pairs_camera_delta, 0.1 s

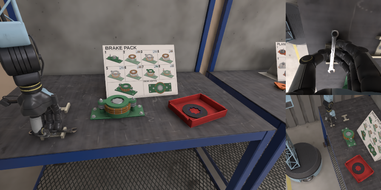R -364 132 592, -5 84 54, -16 -54 83, 10, tips 0 -19 176, 30 16 179, 0 15 179, -30 14 179. Base. Camera 447, 4 -87 -49

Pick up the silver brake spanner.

position x=+0 y=+1 z=+0 rotation rx=+0.0 ry=+0.1 rz=+0.0 grip=-3 thumb thumb_x=+0 thumb_y=+3 thumb_z=-2 index index_x=+0 index_y=-5 index_z=-1 middle middle_x=+0 middle_y=-3 middle_z=-2 ring ring_x=+0 ring_y=-2 ring_z=-1 | base forward=+0 left=+0 turn_left=+0.0
